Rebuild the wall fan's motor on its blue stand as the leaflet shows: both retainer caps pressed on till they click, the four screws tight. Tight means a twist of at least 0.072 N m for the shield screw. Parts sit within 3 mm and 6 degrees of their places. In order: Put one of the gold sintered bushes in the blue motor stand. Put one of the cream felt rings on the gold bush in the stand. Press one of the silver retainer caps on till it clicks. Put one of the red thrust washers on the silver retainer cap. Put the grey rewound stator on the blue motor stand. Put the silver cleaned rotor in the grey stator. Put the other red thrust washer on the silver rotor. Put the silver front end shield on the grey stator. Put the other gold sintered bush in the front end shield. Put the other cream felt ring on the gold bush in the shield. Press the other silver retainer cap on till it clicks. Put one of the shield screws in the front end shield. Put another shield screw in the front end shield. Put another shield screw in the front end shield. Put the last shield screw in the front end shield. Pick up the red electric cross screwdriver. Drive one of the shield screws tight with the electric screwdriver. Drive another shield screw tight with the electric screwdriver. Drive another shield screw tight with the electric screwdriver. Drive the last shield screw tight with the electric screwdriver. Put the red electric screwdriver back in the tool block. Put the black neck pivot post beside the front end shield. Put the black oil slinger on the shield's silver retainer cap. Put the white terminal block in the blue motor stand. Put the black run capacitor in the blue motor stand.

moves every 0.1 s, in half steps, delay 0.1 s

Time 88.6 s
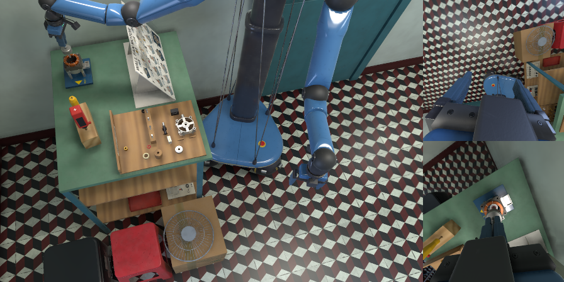C563 R354785515488599501506500600008e440735510 L608804361500600500401500516094e618763438

hold
hold
hold
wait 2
R500518500
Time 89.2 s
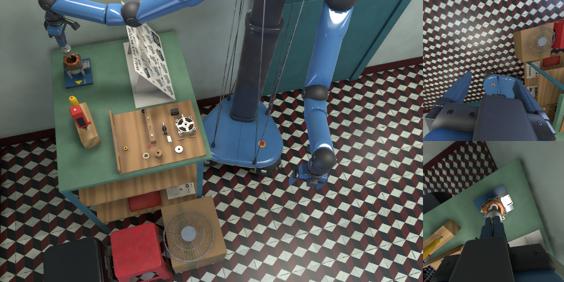C563 R354785515488599501506500600008e440735510 L608804361500600500401500516094e618763438

R500542500
R502550500
R502544500
R502530500
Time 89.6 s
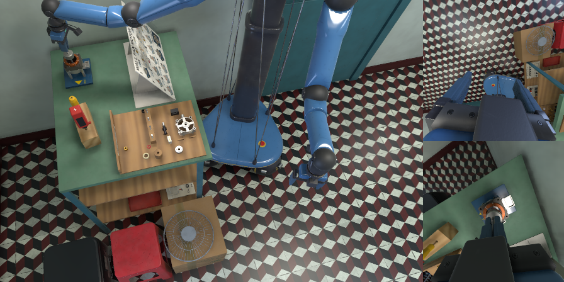C563 R353796515488599501506500600008e441736510 L608804361500600500401500516094e618763438

R502516500
R502510500
R502512500
R502526500
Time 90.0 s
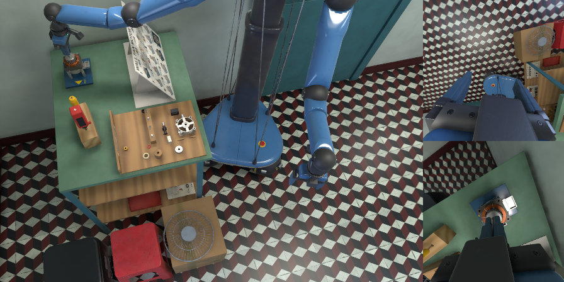C563 R354800515488599501506500600008e441736510 L608804361500600500401500516094e618763438

R500538500
R500530500
R500512500
R500502500
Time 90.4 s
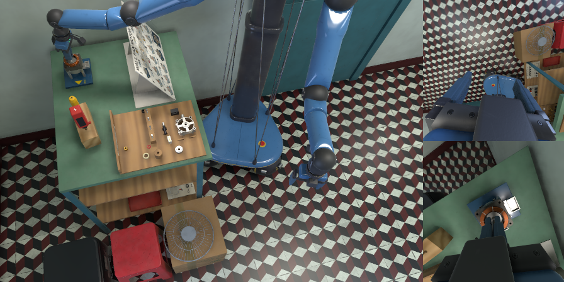C563 R354806515488599501506500600008e440734510 L608804361500600500401500516094e618763438

hold
hold
hold
R500500502498500500518
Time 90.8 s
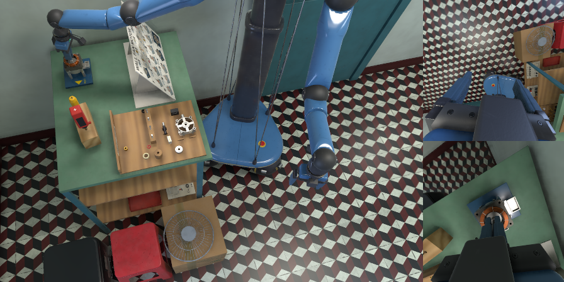C563 R354806515488599501506500600008e439734510 L608804361500600500401500516094e618763438

hold
hold
hold
hold
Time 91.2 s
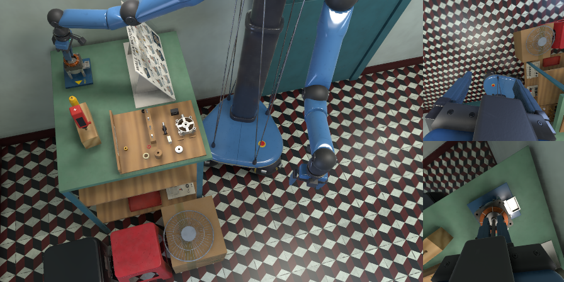C563 R354806515488599500506501600026e439734510 L608804361500600500401500516094e618763438

hold
R500494500
R502468500
R502438500
R500424500
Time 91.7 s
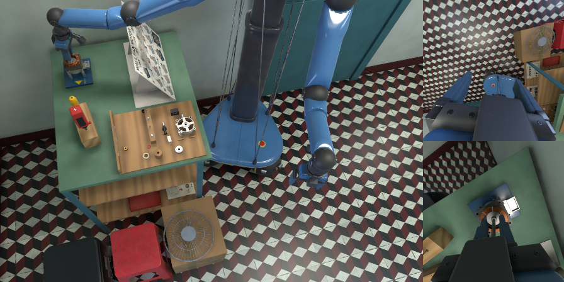C563 R354802515487599500506500600026e441736510 L608804361500600500401500516094e618763438

R504426499
R517436493501498504500
R534446486502494510500
R549448480502490512500
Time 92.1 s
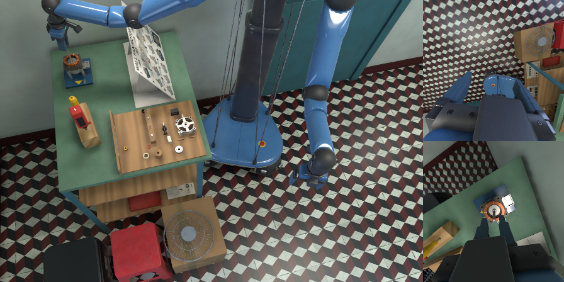C563 R356786514485599500505500600026e446743509 L608804361500600500401500516094e618763438

R562442469500486514500
R571444454500484514500
R575460437500484512500
R571482425501482508505
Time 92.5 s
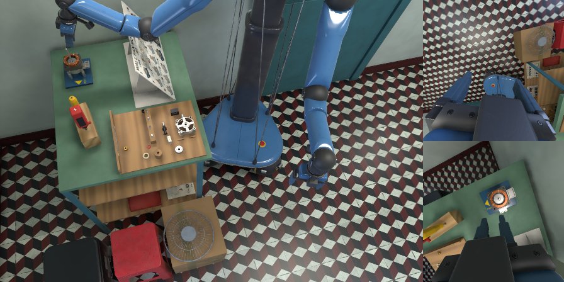C563 R370774506474596499494499600026e458756505 L608804361500600500401500516094e618763438

R565502414501480506500
R558514407499478504500
R555524406498478502500
R554528408500478500500
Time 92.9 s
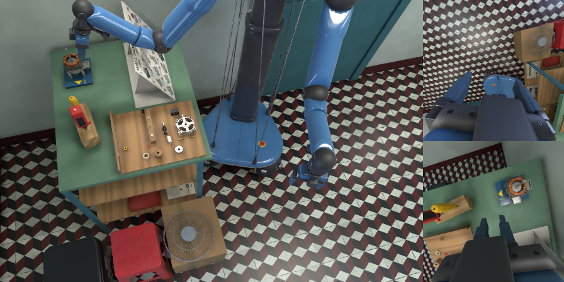C563 R384775487469595495479499598031e469764498 L608804361500600500401500516094e618763438

R554532410500478500500
R554534410500478498500
R556536412499476496500
R557538414499476496500
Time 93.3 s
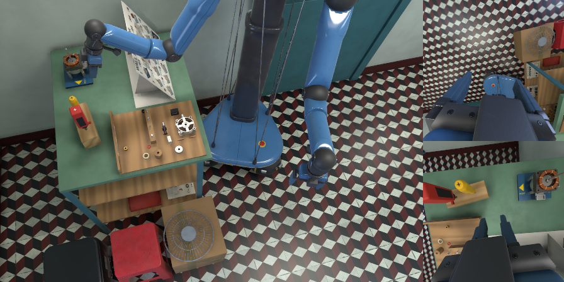C563 R396782467471595490463498593031e479769492 L608804361500600500401500516094e618763438

R559542415501478496500
R561544419501478494500
R564544422503478493500
R564546424503478493500
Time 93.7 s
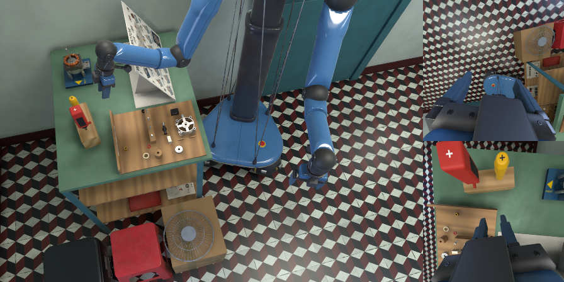C563 R409791448477596487447499585031e487772488 L608804361500600500401500516094e618763438

R565548426503478493500
R568554432503480493500
R568554434501480494500
R569556438503482493500
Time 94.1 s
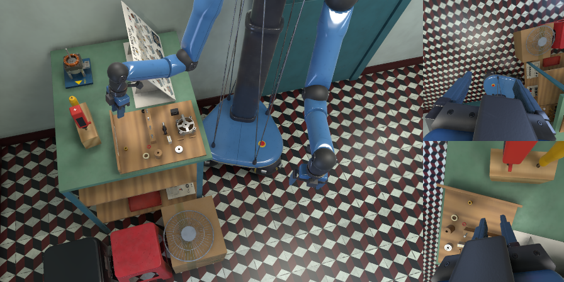C563 R422801434482598487436499577031e492773486 L608804361500600500401500516094e618763438

R569558442503484495500
R570558444501484496500
R570560446501486496500
R561554453502490498500
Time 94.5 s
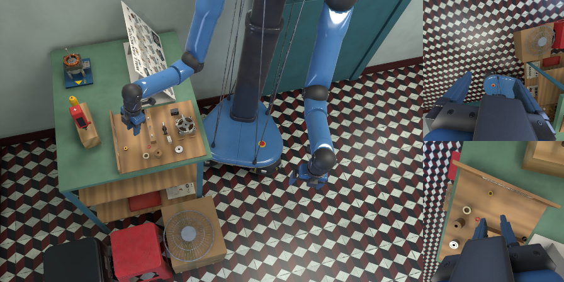C563 R439816419488599487425500567031e499774484 L608804361500600500401500516094e618763438

R545540466
R527524481500498498500
R511508492
hold
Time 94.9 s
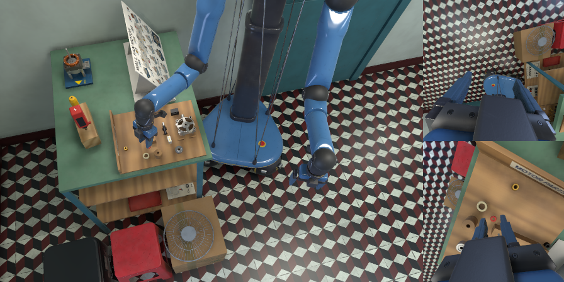C563 R448824412490599488423500564031e501774483 L608805361500600500401500516094e618763438

hold
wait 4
R500500502
hold
R500512500
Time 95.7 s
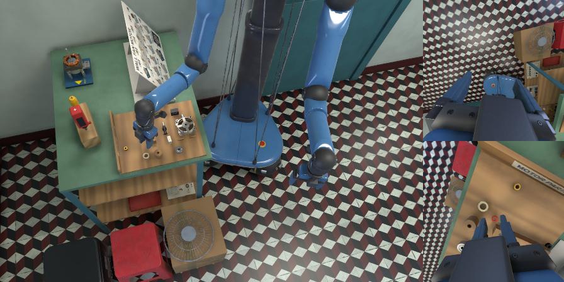C563 R448824412490599488423500564031e501774483 L608804361500600500401500516094e618763438

R500528500
R502538502
R503538504
R502530502
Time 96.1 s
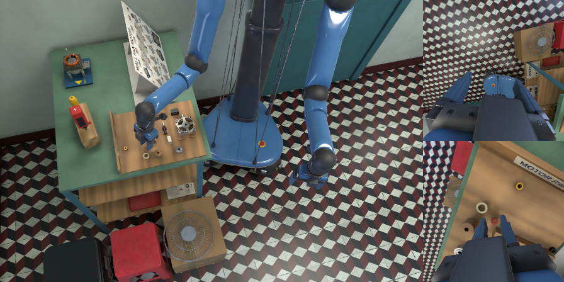C563 R448830413490599488423500564031e502775484 L608804361500600500401500516094e618763438

R500520502
R500510500
hold
R500500500
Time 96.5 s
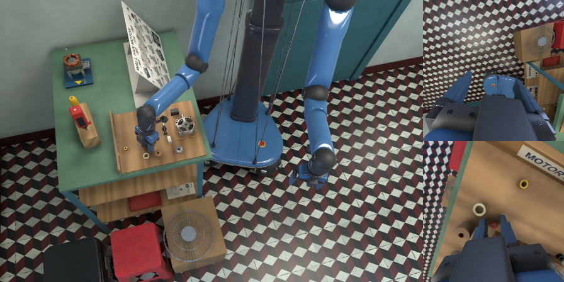C563 R448834413490599488423500564031e502775484 L608804361500600500401500516094e618763438

R500500500500500502495
hold
hold
hold
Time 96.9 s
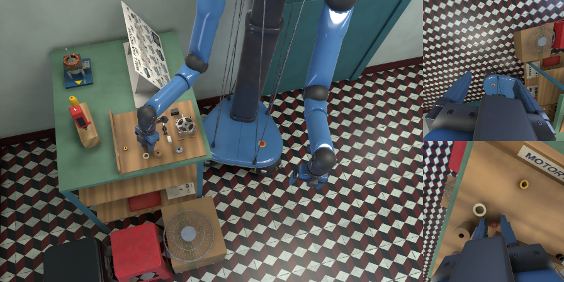C563 R448834413489599488423500564030e502775484 L608804361500600500401500516094e618763438

R500500502500500500495
hold
R500500500500500500495
R500500500
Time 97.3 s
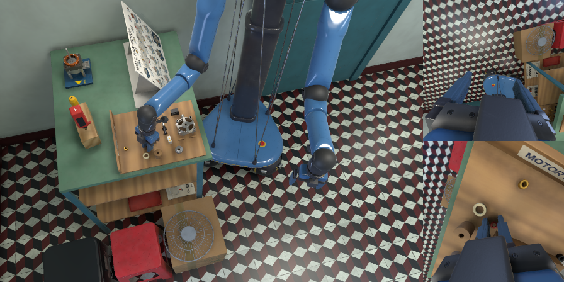C563 R448834413489599488423500564017e502775484 L608804361500600500401500516094e618763438

R500500500500500500495
hold
R500500500500500500495
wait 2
R500486500
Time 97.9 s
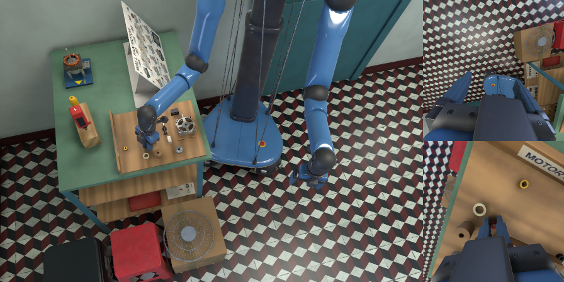C563 R448834413490599488423500564016e502775484 L608804361500600500401500516094e618763438

R497470505
R477452520500506500500
R455438536500510500500
R441430546500512500500
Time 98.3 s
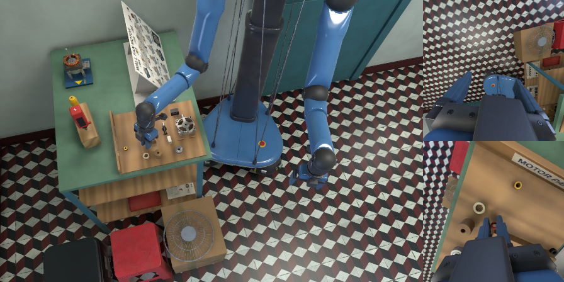C563 R445826416489599488425500566016e501775485 L608805361500600500401500516094e618763438

R436430551498514500500
R434430552498516502500
R432432554499518504500
R433436558499518504500
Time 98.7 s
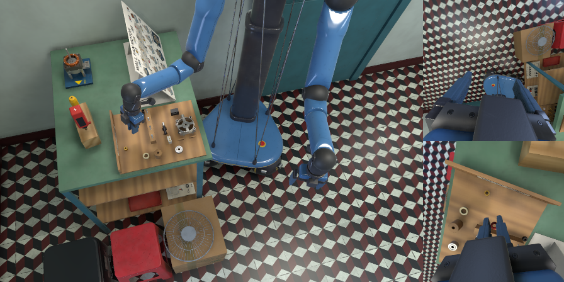C563 R433813425487598487431500573016e497774486 L608804361500600500401500516094e618763438

R433436560497520505500
R434438564497520507500
R434444568497520507500
R437446571495522509500
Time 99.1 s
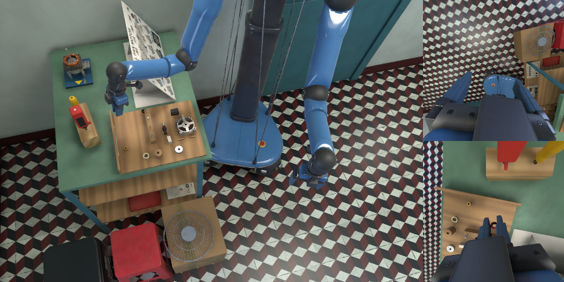C563 R418799439482598487443500582016e490772487 L608804361500600500401500516094e618763438

R440448577495522509500
R442450581497522509500
R445454584497522509500
R446458588497522509500
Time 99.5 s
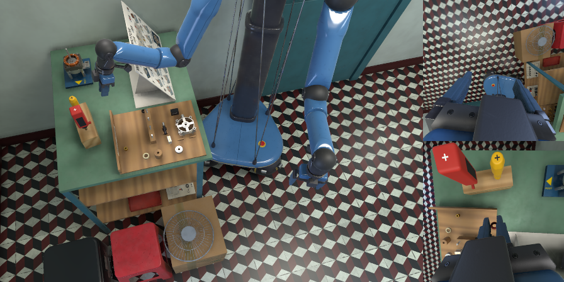C563 R403786458473595488459500591016e482770492 L608804361500600500401500516094e618763438

R446460588499522506500
R448464590501522504500
R448468592500522502500
R446472592502520500500
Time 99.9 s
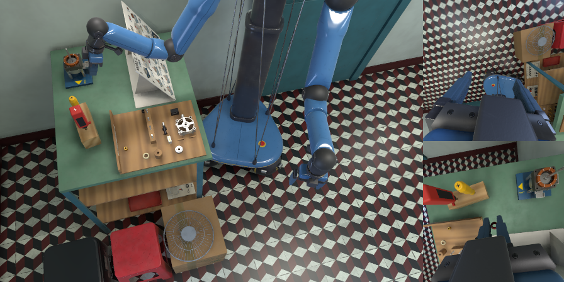C563 R392778475468594491473500596016e476768495 L608804361500600500401500516094e618763438

R442476591502520498500
R438484587501520494500
R433494584501520492500
R428506577502518488500
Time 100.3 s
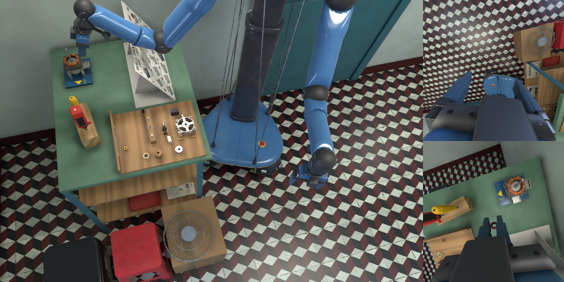C563 R378773497470595497490500600016e461759503 L608804361500600500401500516094e618763438

R424518569502516486500
R424530557500514488500
R426540545500512490500
R440540530501510492500
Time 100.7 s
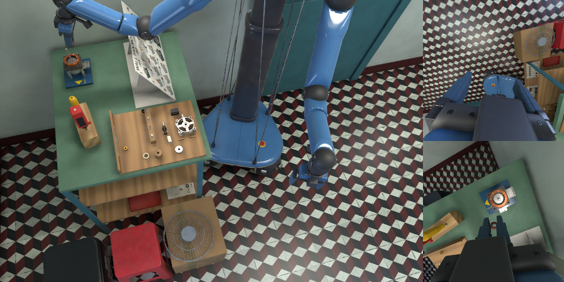C563 R361778512481598500502500600016e447744509 L608804361500600500401500516094e618763438

R456534517499506496500
R477520506
R492506499500502500500
hold
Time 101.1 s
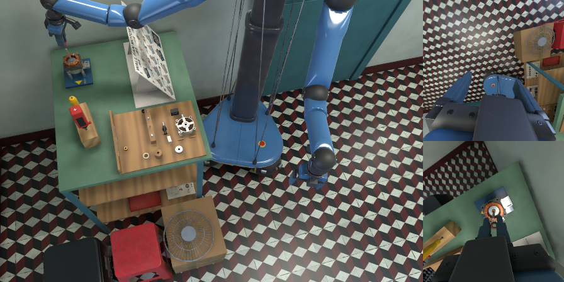C563 R353784516484599501506500600016e441737510 L608804361500600500401500516094e618763438

hold
hold
hold
hold
hold
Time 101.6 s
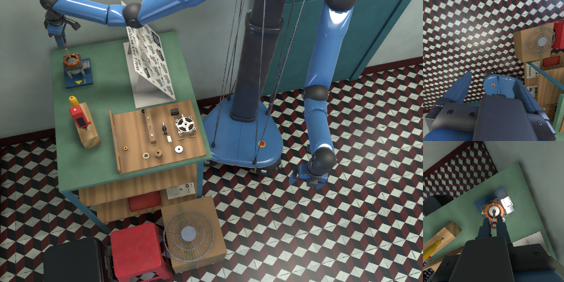C563 R353784515484599501507500600016e441737510 L608804361500600500401500516094e618763438

R502500500
hold
hold
R500500500
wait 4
R498520500
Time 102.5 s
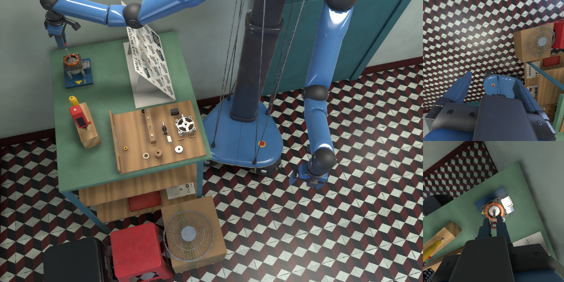C563 R353785515484599501507500600016e442737510 L608804361500600500401500516094e618763438

R496540499500498502500
R496536499
R498526500
R500538500
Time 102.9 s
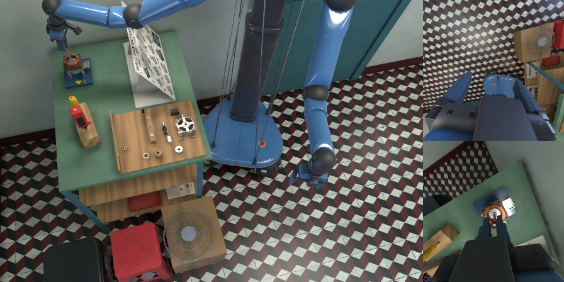C563 R352792515483599501506500600016e442738510 L608804361500600500401500516094e618763438

R502558500
R502570500
R500566500
R498542500
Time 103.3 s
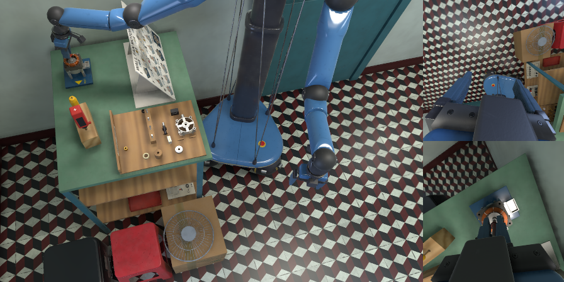C563 R353805515484599501506500600016e442737510 L608804361500600500401500516094e618763438

R498518500
hold
R502500502
hold
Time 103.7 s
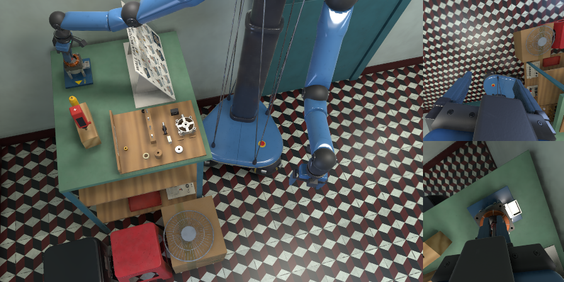C563 R352809515483599501506500600016e441736510 L608804361500600500401500516094e618763438

hold
hold
R500500500500500498510
R500500500500500500509
hold
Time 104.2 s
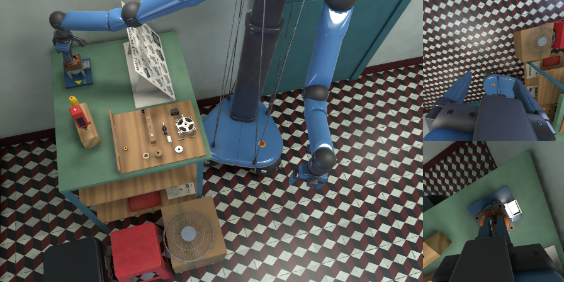C563 R352809515484599501506500600016e440735510 L608804361500600500401500516094e618763438

R500500500500500500500
R500494500
R500462500
R502430500
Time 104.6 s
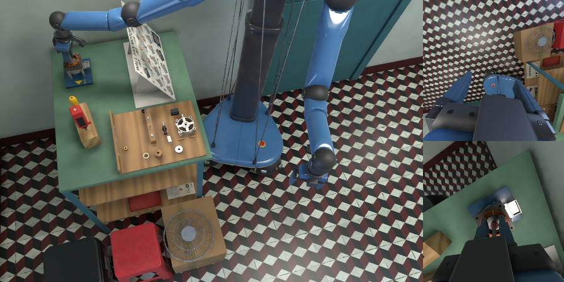C563 R352807515484599501506500600025e441737510 L608804361500600500401500516094e618763438

R502416500
R504416499
R523426492500492502500
R544436487501484506500
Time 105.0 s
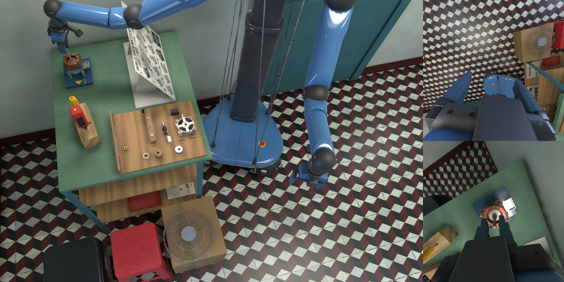C563 R353789515483599501505500600025e444741509 L608804361500600500401500516094e618763438

R561442476502480510500
R575444461502476512500
R583454448502472514500
R585468437502468514540
